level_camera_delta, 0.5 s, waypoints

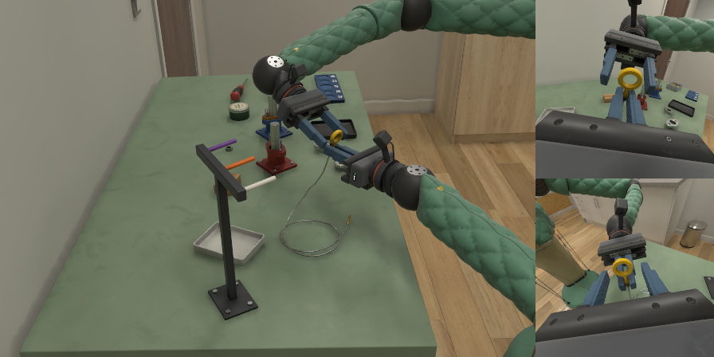R 110 546 1096, 59 44 -68, -73 -7 -68, 56. L 111 574 1094, -69 -5 72, 72 7 69, 8. Camera 775, -2 50 86, 100 5 0

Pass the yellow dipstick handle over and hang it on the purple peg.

R462482577 L484490480501475493492
